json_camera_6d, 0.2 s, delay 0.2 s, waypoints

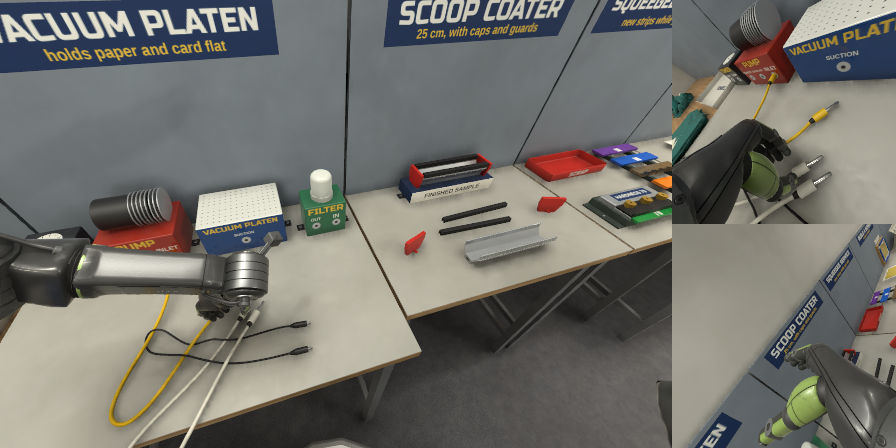R 146 -307 282, -66 -36 66, 74 -44 50, 96, tips 15 -12 123, 21 106 124, 4 106 125, -13 107 122, -28 104 102. L -222 184 594, 4 71 71, 93 24 -29, 25, tips 15 -26 124, 21 -66 125, 4 -67 125, -12 -68 121, -27 -69 109. Base. Camera 1404, 0 -72 -69
{"right": {"position": [0.146, -0.307, 0.282], "rotation": [-0.110, -0.818, -0.564, 0.743, -0.444, 0.500], "gripper": 0.096, "thumb": [0.015, -0.012, 0.123], "index": [0.021, 0.106, 0.124], "middle": [0.004, 0.106, 0.125], "ring": [-0.013, 0.107, 0.122], "little": [-0.028, 0.104, 0.102]}, "left": {"position": [-0.222, 0.184, 0.594], "rotation": [0.372, -0.668, 0.645, 0.927, 0.235, -0.291], "gripper": 0.025, "thumb": [0.015, -0.026, 0.124], "index": [0.021, -0.066, 0.125], "middle": [0.004, -0.067, 0.125], "ring": [-0.012, -0.068, 0.121], "little": [-0.027, -0.069, 0.109]}, "base": [0.000, 0.000, 0.000]}

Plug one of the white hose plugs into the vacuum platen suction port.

{"right": {"position": [0.146, -0.308, 0.282], "rotation": [-0.110, -0.818, -0.565, 0.743, -0.445, 0.499], "gripper": 0.096, "thumb": [0.015, -0.012, 0.123], "index": [0.021, 0.106, 0.124], "middle": [0.004, 0.106, 0.125], "ring": [-0.013, 0.107, 0.122], "little": [-0.028, 0.104, 0.102]}, "left": {"position": [-0.222, 0.204, 0.617], "rotation": [0.381, -0.670, 0.637, 0.924, 0.250, -0.290], "gripper": 0.026, "thumb": [0.015, -0.026, 0.124], "index": [0.021, -0.066, 0.125], "middle": [0.004, -0.067, 0.125], "ring": [-0.012, -0.068, 0.121], "little": [-0.028, -0.069, 0.109]}, "base": [0.000, 0.000, 0.000]}
